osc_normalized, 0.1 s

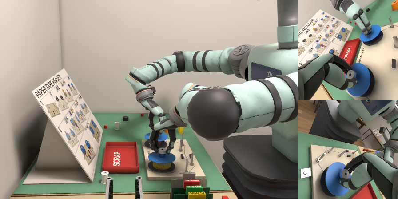R 412 -184 73, 0 0 -100, -60 80 0, 21, tips 12 22 104, 18 56 105, 4 57 104. L 409 -16 74, 0 0 -100, -84 55 0, 21, tips 13 -23 104, 18 -56 105, 3 -56 105. Base. Camera 530 802 438, -9 -97 -25, -100 8 3

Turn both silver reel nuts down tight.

[-0.001, -0.005, -0.001, -0.003, 0.004, -0.314, 0.95, 0.011, 0.042, -0.046, 0.002, -0.036, -0.026, 0.000, -0.017, -0.008, 0.002, -0.002, -0.001, -0.005, 0.006, -0.313, 0.96, 0.008, -0.046, -0.039, -0.003, 0.036, -0.021, 0.006, 0.024, -0.007, 0.000, 0.000, 0.000]
